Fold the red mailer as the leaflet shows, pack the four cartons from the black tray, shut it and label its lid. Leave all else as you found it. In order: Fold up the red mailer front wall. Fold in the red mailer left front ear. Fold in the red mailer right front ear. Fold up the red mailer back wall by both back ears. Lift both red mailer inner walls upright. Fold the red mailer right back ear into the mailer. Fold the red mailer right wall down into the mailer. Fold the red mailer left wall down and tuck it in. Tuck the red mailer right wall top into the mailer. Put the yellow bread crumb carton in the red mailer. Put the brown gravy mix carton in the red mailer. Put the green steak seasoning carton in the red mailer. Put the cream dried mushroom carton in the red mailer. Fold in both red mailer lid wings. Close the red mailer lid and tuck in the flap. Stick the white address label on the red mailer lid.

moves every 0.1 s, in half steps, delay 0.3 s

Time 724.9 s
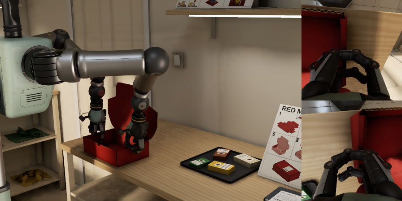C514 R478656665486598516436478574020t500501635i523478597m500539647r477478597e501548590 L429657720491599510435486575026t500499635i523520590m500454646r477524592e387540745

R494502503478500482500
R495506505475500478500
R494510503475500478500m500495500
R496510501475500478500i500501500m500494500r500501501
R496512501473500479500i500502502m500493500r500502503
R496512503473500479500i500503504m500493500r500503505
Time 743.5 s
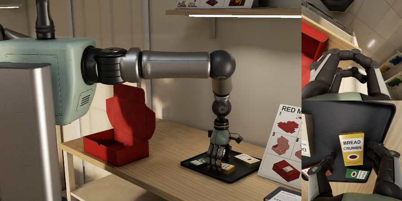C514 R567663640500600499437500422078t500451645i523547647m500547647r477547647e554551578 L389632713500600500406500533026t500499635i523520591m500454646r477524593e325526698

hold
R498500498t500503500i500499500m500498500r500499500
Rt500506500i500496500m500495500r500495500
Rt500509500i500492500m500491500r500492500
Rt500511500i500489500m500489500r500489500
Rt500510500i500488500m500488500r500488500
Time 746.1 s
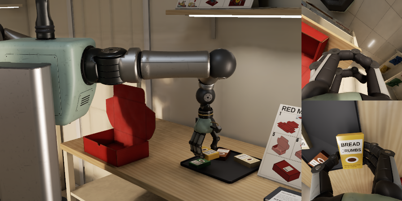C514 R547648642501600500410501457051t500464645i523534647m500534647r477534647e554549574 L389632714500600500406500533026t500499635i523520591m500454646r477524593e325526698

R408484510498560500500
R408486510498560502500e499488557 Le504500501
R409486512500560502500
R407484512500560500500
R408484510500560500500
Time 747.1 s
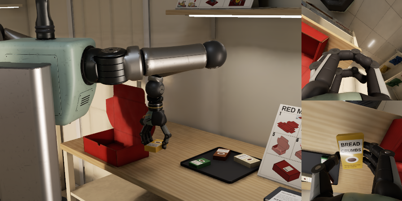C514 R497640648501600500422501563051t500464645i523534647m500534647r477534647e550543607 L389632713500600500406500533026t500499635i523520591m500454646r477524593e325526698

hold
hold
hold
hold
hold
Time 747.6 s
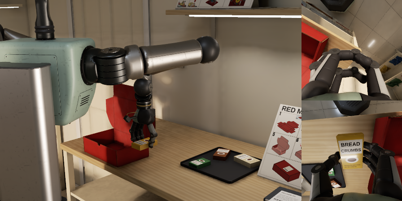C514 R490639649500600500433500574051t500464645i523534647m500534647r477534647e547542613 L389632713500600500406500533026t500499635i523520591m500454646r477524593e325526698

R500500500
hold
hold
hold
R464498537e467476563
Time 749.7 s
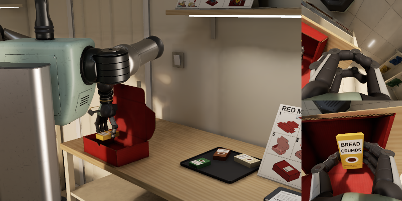C514 R445650702500600499433501575051t500464645i523534647m500534647r477534647e498548662 L389632714500600500406500533026t500499635i523520591m500454646r477524593e325526698

R502532498
R501514496
hold
hold
hold
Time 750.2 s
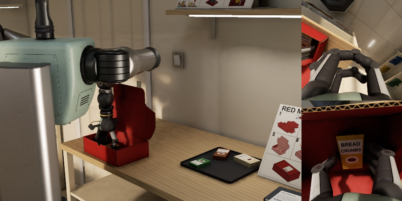C514 R445664702500600500433500575051t500464645i523534647m500533647r477533647e496556662 L389632714500600500406500533026t500499635i523520591m500454646r477524593e325526698

R502504498t500505500i500498500m500497500r500498500
Rt500501500i500499500m500500501r500500501
Rt500499500i500501500m500501500r500501500
hold
Rt500499500i500502500m500502500r500502500
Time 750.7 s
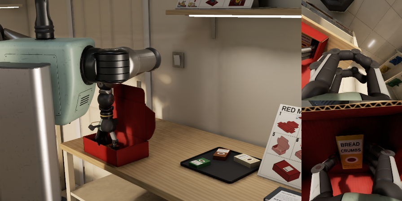C514 R445664702499600500433499575053t500462645i523534647m500533647r477533647e496556662 L389632713500600500406500533026t500499635i523520591m500454646r477524593e325526698

Ri500503500m500503500r500503500
Rt500495500i500507500m500507500r500507500
Rt500492499i500511500m500512500r500512500
Rt500491499i500512500m500513500r500513500
Rt500494500i500511500m500511500r500511500
Rt500499500i500508500m500508500r500508500
Rm500506500
R500480498t500502500m500504500
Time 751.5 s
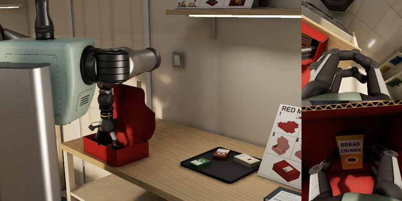C514 R445664702500600500433500575069t500455645i523542646m500542646r477542646e496556662 L389632713500600500406500533026t500499635i523520591m500454646r477524593e325526698

R500440498
R503412493i500497500m500497500r500497500
R509410484i500495500m500495500r500495500
R523424471e526438487
R540446452m500497500r500497500e542434476
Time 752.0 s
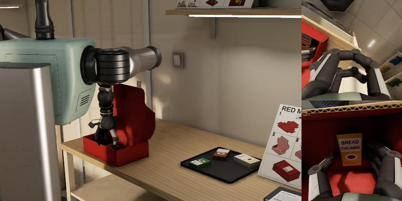C514 R445653702500600500433500574075t500455645i523548646m500548646r477548646e499550662 L389632714500600500406500533026t500499635i523520591m500454646r477524593e325526698

R556466430
R568484411
R577492404
R582496399e590494430
R582496399e585494422
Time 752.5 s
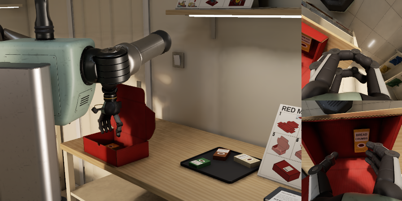C514 R457640687500600500433500574070t500455645i523543646m500544646r477543646e514538653 L389632714500600500406500533026t500499635i523520591m500454646r477524593e325526698

R582496399e581494413
R583500404e577500404
R585500414e568504397
R590500438498496500500
R601500472498490500500
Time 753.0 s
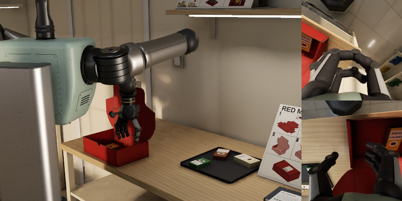C514 R477639663500600501433499574070t500455645i523543646m500543646r477543646e538537629 L389632714500600500406500533026t500499635i523520591m500454646r477524593e325526698

R611502503498486500500
R616504529500484498500
R618504540500482498500
R618504542500482498500
R620504542500482498500
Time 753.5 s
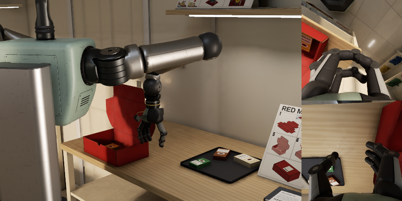C514 R505640654499600500428499569070t500455645i523543646m500543646r477543646e550539603 L389632713500600500406500533026t500499635i523520591m500454646r477524593e325526698

R620504540502482498500
R618502540502482498500
R618502540502482498500e490494534
R616502541502482498500
R612502540502482498500
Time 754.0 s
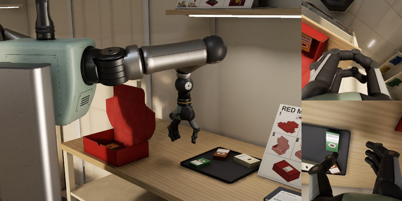C514 R541642667500600500416500555070t500455645i523543646m500543646r477543646e551541601 L389632713500600500406500533026t500499635i523520591m500454646r477524593e325526698

R603502535500484498500
R589500530500486498500
R557498520502490498500
R524496508
R504496499
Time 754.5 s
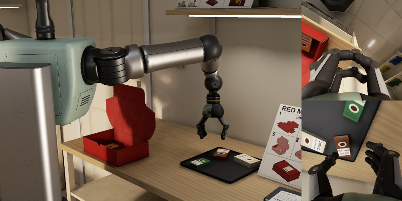C514 R571643678499600499409500541070t500455645i523543646m500543646r477543646e547541614 L389632714500600500406500533026t500499635i523520591m500454646r477524593e325526698

hold
hold
hold
hold
hold
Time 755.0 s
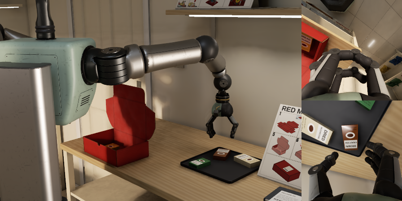C514 R574643679500600500408500539070t500455645i523543646m500543646r477543646e546542615 L389632713500600500406500533026t500499635i523520591m500454646r477524593e325526698

R495498497
hold
hold
hold
R495532485500504500500t500497500i500503500m500503500r500503500e505532495
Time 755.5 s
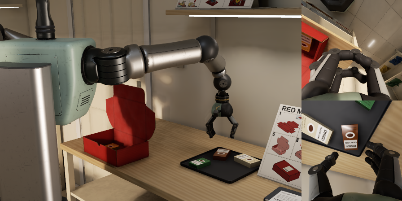C514 R574643679500600500408500539070t500455645i523543646m500543646r477543646e547542615 L389632713500600500406500533026t500499635i523520591m500454646r477524593e325526698

R493566473500506500500
R495578474
R496568491
R495556495
R496538499
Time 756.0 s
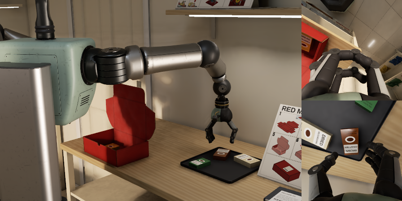C514 R573652676500600500409500542074t500454645i523545646m500545646r477545646e548549613 L389632713500600500406500533026t500499635i523520591m500454646r477524593e325526698

R498516500
R497504496500502500500
hold
hold
Rt500502500i500498500m500498500r500498500
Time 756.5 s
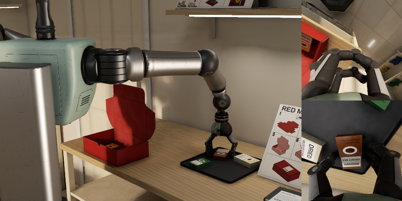C514 R573664675500600500409500542075t500453645i523546646m500546646r477546646e547554615 L389632713500600500406500533026t500499635i523520591m500454646r477524593e325526698

Rt500506500i500494500m500494500r500494500
Rt500509500i500491500m500491500r500491500
Rt500511500i500488500m500488500r500488500
Rt500512500i500488500m500488500r500488500
Rt500502500i500499500m500499500r500499500
Rt500505499i500498500m500498500r500498500
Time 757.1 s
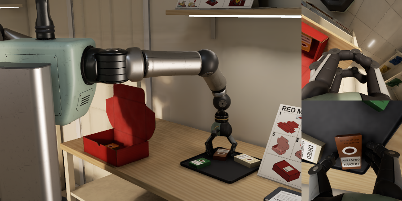C514 R573664675500600500409500543064t500459645i523540646m500540646r477540646e547554615 L389632713500600500406500533026t500499635i523520591m500454646r477524593e325526698

Rt500508499i500497500m500497500r500497500
Rm500496500r500496500
Rt500508499i500494500m500494500r500494500
Rt500508499
Rm500494500r500494500
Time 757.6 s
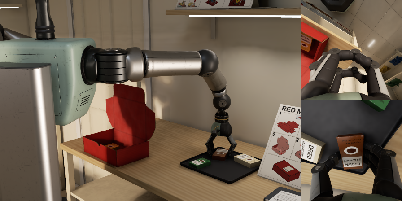C514 R573664675500600500409500543050t500466645i523534647m500534647r477534646e547554615 L389632713500600500406500533026t500499635i523520591m500454646r477524593e325526698

hold
R501494496m500494499
R499466496
R491434496
R468430490500504500500
R439444481500508500500
R411464470500512500500
R392478466500514500500e512486459
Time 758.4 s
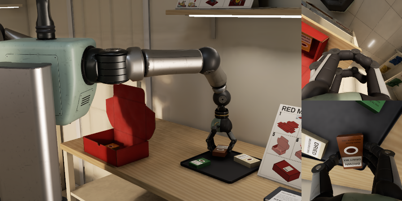C514 R572655675500600500410500543050t500465645i523533647m500533646r477533647e549549610 L389632714500600500406500533026t500499635i523520591m500454646r477524593e325526698

R385482463500516500500e506488470
R383482464498516502500
R383484464498516502500
R383484464500516502500
R381484462500516502500
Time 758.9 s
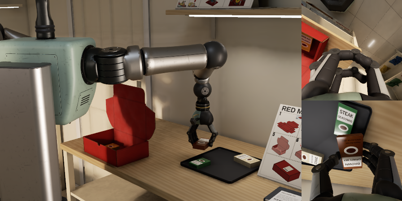C514 R542647665500600500417500555050t500465645i523533647m500533646r477533647e552545599 L389632713500600500406500533026t500499635i523520591m500454646r477524593e325526698

R381482462498516500500
R383482462498516500500e493490536
R383482466500516502500e488488545
R383482464500518502500e478480563
R391484464498516500500e474474574
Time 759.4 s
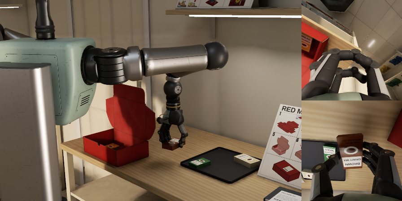C514 R514643657501600500425501566050t500465645i523533647m500533646r477533647e551545601 L389632713500600500406500533026t500499635i523520591m500454646r477524593e325526698

R435490478498510500500e483486548
R476496490e493498518
Re502500500
R504498497500500502500
hold
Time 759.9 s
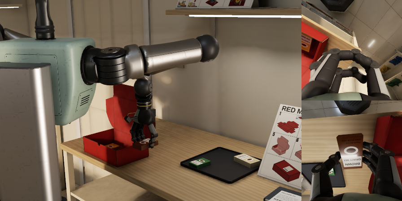C514 R489640649501600500433501574050t500465645i523533647m500533646r477533647e547541614 L389632714500600500406500533026t500499635i523520591m500454646r477524593e325526698

R495500505
R468500537
R440500571
R427500585e435492606
R427500585e429492597
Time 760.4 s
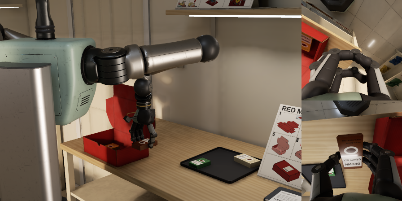C514 R489640650500600500433500575050t500465645i523533647m500533646r477533647e545541618 L389632713500600500406500533026t500499635i523520591m500454646r477524593e325526698

R427500583
R432502578
R444516566
R457530551
R473552530502500500500
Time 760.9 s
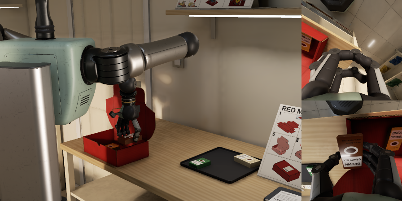C514 R469640673500600499433501575050t500465645i523533647m500533646r477533647e526541644 L389632714500600500406500533026t500499635i523520591m500454646r477524593e325526698

R489566514e476538521
R496574503e482542514
R502570498
R503554495
R501532496
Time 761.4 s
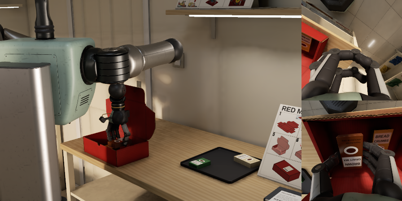C514 R460653684500600499433501575050t500465645i523533647m500533646r477533647e516550652 L389632714500600500406500533026t500499635i523520591m500454646r477524593e325526698

R501516496
hold
hold
hold
Rt500505500i500498500m500498500r500498500
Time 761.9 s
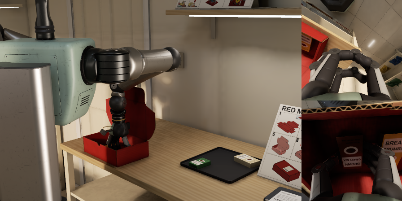C514 R460664684500600500433500575050t500465645i523533646m500533646r477533647e516555652 L389632713500600500406500533026t500499635i523520591m500454646r477524593e325526698

Rt500501500i500500501m500500501r500500501
Rt500499500i500501500m500501500r500501500
Ri500501500r500501500
Rt500499500i500502500m500502500r500502500
hold
Rt500495500i500507500m500506500r500507500
Rt500494500i500509500m500509500r500509500
Rt500494499i500509500m500509500r500509500
Rt500495499i500508500m500508500r500508500
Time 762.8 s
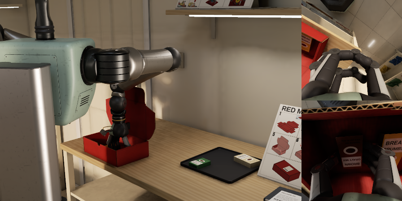C514 R460664684500600500433500575056t500461645i523535646m500536646r477535646e516555652 L389632714500600500406500533026t500499635i523520591m500454646r477524593e325526698

R500502498t500498499
Rt500501500
R500480498
R500440498i500502501m500502501r500502501
R499410496i500498500m500498500r500498500e509442494
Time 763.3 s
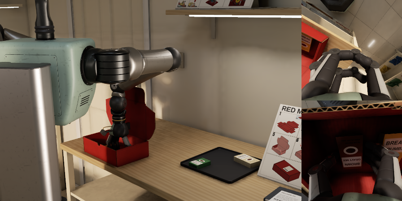C514 R460664684500600500433500575068t500457644i523543646m500543646r477543646e516556652 L389632714500600500406500533026t500499635i523520591m500454646r477524593e325526698

R501404494i500496500m500496500r500496500e511438492
R515418475e524450479
R536442446e545466461
R558470422e564482441
R574486406e577492422
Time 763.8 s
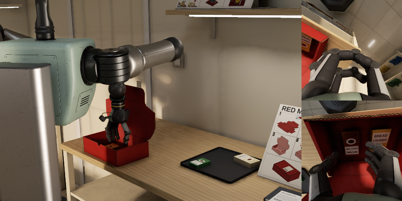C514 R462642680500600500433500575065t500458645i523541646m500541646r477541646e520543649 L389632714500600500406500533026t500499635i523520591m500454646r477524593e325526698

R581496403m500499500e578498409
R586498406e574502398
R590500419498502500500e570508387
R598502440e559510383
R608504467500502500500e547508385
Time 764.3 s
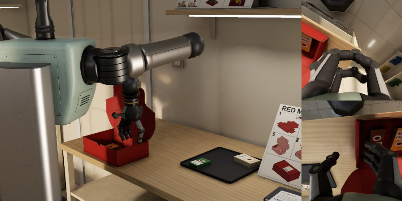C514 R481640659500600501433500575065t500458645i523541646m500540646r477541646e540540626 L389632714500600500406500533026t500499635i523520591m500454646r477524593e325526698

R618506489500504500500e533508398
R625506502500504498500
R625506506500504498500
R624506509500504498500
R620506509500504498500
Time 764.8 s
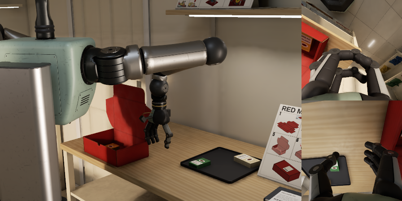C514 R516641651499600500436500577064t500458645i523541646m500540646r477541646e552543596 L389632713500600500406500533026t500499635i523520591m500454646r477524593e325526698

R607504508500504498500
R593504506
R562502504500502498500e499494504
R525498501
R502496502
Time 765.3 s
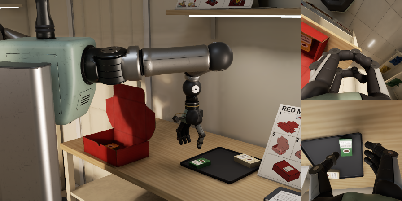C514 R545643653499600499439500579064t500458645i523541646m500540646r477541646e554545586 L389632713500600500406500533026t500499635i523520591m500454646r477524593e325526698

hold
hold
R498534492502504500500t500498500i500502500m500502500r500502500
R500568488502508500500
R500580488500508500500
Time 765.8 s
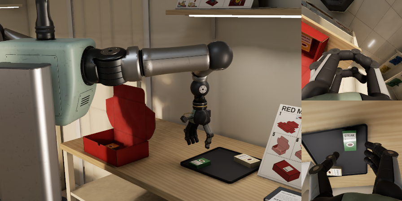C514 R547644654500600500439500579065t500458645i523541646m500540646r477541646e554544586 L389632713500600500406500533026t500499635i523520591m500454646r477524593e325526698

R501570494
R497556496
R498536498
R498516498e499514504 Le500502502
hold
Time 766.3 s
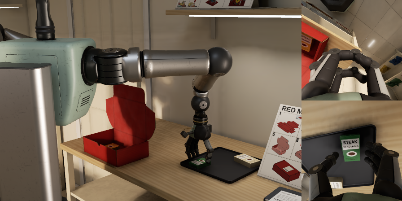C514 R547663652500600499443500582068t500456645i523542646m500542646r477542646e554550590 L389632714500600500406500533026t500499635i523520591m500454646r477524593e325526698

hold
hold
Rt500502500i500498500m500498500r500498500
Rt500505500i500494500m500495500r500494500
Rt500509500i500491500m500491500r500491500
Rt500511500i500489500m500489500r500489500
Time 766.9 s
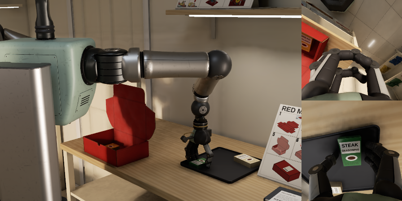C514 R547664652500600500442499582067t500457645i523542646m500542646r477542646e554552590 L389632713500600500406500533026t500499635i523520591m500454646r477524593e325527698

Rt500512500i500488500m500488500r500488500
Rt500501500i500499500m500499500r500499500
Rt500504499i500499500m500499500r500499500
Rt500507499i500498500m500498500r500498500
Rt500509499m500497500r500496500
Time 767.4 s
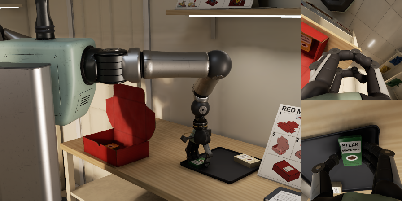C514 R547664652500600500442500582048t500466645i523532646m500532646r477532646e554552590 L389632713500600500406500533026t500499635i523520591m500454646r477524593e325527698

Rt500509498i500496499m500495499r500495499
Ri500495499m500494499r500494499
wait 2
R497466496
R491434496
R469430498
R442442495500498500500
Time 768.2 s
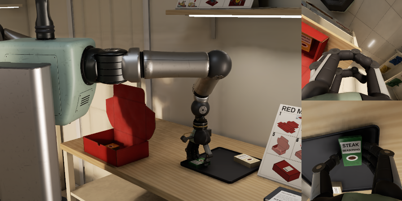C514 R547661652500600500442500582045t500468644i523531646m500531646r477531646e554551589 L389632714500600500406500533026t500499635i523520591m500454646r477524593e325527698

R413458494500494500500
R393470494498494500500
R383476494498494500500e495488546
R380476493500494500500e492486554
R382474492500492500500e490490563
